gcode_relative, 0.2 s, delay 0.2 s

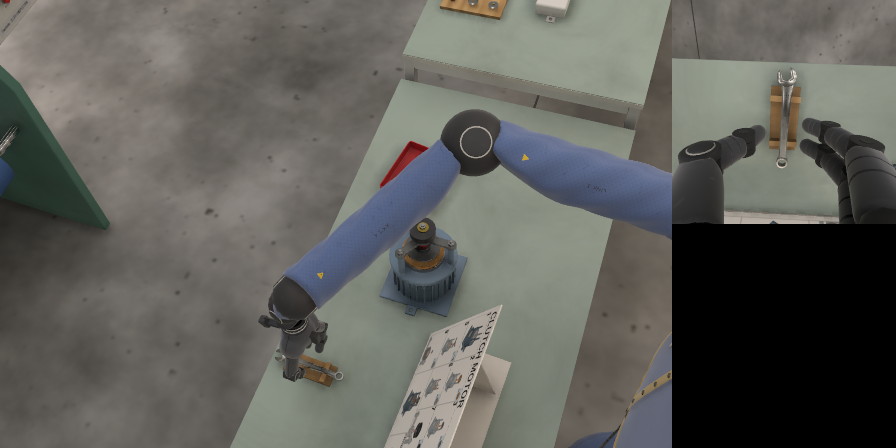R 818 248 71, -1 0 -100, 17 -99 0, 45, tips 0 -35 177, 15 33 178, -15 33 178. Base. Camera 239 701 1700, 37 -40 -84, -83 -54 -11

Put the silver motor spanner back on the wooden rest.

G91 G1 X0.3 Y0.2 Z28.5 A0.0 B0.0 C0.0 S59.6
